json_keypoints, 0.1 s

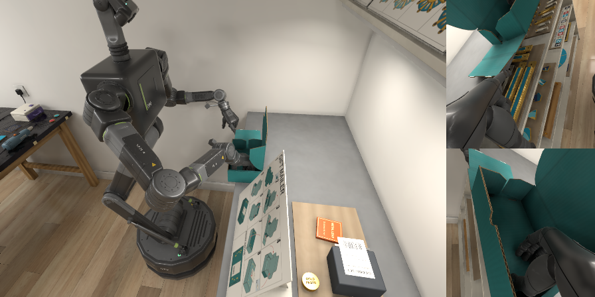R 429 -41 838, 0 0 -100, 68 73 0, 31, tips 15 23 124, 21 69 125, 4 68 125, -13 69 121, -27 71 109. L 327 333 789, 0 0 -100, -69 72 0, 93, tips 15 16 122, 27 -143 97, 6 -41 64, -10 -38 59, -27 -37 54. Base. Camera 491 -794 1606, -14 76 -64, 99 15 -4
{"right": {"points": [428.9, -41.6, 957.5, 411.5, -59.7, 837.5, 446.3, -22.3, 837.6], "thumb": [14.8, 22.5, 124.4], "index": [21.1, 68.8, 125.4], "middle": [3.6, 68.4, 124.9], "ring": [-12.7, 69.4, 121.3], "little": [-27.4, 71.2, 108.9]}, "left": {"points": [327.1, 333.5, 909.4, 288.1, 374.0, 789.2, 366.1, 292.0, 789.5], "thumb": [15.3, 16.3, 121.6], "index": [27.2, -143.1, 97.4], "middle": [5.6, -40.5, 63.9], "ring": [-10.3, -37.9, 58.5], "little": [-26.8, -36.6, 54.3]}, "base": [0.0, 0.0, 0.000]}

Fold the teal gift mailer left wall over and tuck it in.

{"right": {"points": [426.3, -43.9, 947.1, 408.4, -62.4, 827.1, 443.3, -25.0, 827.1], "thumb": [15.8, 22.5, 125.4], "index": [21.2, 68.7, 125.6], "middle": [3.4, 68.1, 124.7], "ring": [-12.7, 69.6, 121.3], "little": [-27.4, 71.4, 108.9]}, "left": {"points": [340.6, 334.2, 937.8, 305.8, 378.2, 817.6, 375.6, 289.1, 818.0], "thumb": [15.7, 16.2, 121.7], "index": [26.2, -144.1, 96.3], "ring": [-10.3, -37.9, 58.4], "little": [-26.6, -36.7, 54.4]}, "base": [0.1, 0.1, 0.000]}
